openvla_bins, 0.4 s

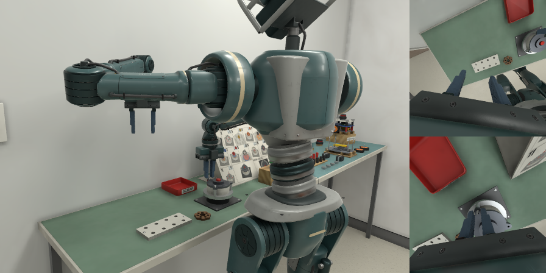R 19 160 1239, -2 98 18, 89 -6 45, 16. L -204 -23 981, -2 98 20, 99 -1 17, 52. Base. Camera 503, 2 -98 -20

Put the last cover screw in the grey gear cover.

172 105 138 129 136 130 43 128 128 128 128 128 128 121 128 128 128
